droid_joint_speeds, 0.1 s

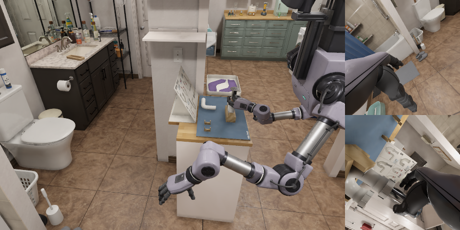R joints -38 2 114 -108 -42 22, 309 -373 189, 26 -96 5, 97 26 0, 51, tips 15 14 125, 23 79 126, 5 80 125, -11 40 66, -27 38 60. L joints 25 25 92 25 -79 1, 593 425 178, 0 0 -100, -100 0 0, 96, tips 15 12 123, 26 -105 124, 5 -106 125, -16 -106 122, -40 -102 103. Torso joints 629. Base. Camera 522 996 919, 12 -83 -54, -99 -14 -2

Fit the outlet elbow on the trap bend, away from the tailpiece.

[-0.18, -0.33, 0.24, -0.41, 0.21, 0.11, 0.53, 0.001, 0.030, -0.005, 0.000, -0.016, 0.000, 0.000, -0.015, 0.000, 0.000, 0.000, 0.000, 0.000, 0.000, 0.000, 0.00, -0.01, 0.00, 0.00, 0.00, 0.00, 0.00, 0.000, 0.000, 0.000, 0.000, 0.000, 0.000, 0.000, 0.000, 0.000, 0.000, 0.000, 0.000, 0.000, 0.000, 0.000, 0.000, 0.000, 0.000, 0.00]
